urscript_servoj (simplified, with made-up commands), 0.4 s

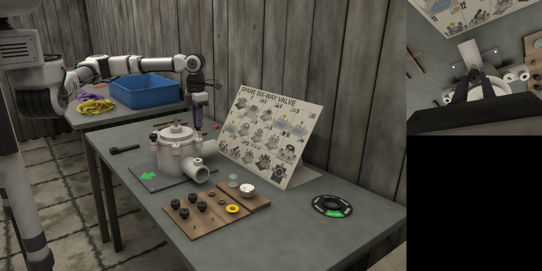R joints -49 93 87 102 86 92 141, 744 -26 930, 0 -1 -100, -27 -96 1, 27. Torso joints 636. Base. Camera 50 -892 1310, 60 72 -37, 76 -65 -3
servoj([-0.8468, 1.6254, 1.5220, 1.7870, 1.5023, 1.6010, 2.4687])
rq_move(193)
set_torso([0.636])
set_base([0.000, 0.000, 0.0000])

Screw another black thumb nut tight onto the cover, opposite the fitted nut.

servoj([-0.8443, 1.6152, 1.5138, 1.7849, 1.5094, 1.6147, 2.7699])
rq_move(217)
set_base([0.000, 0.000, -0.0001])
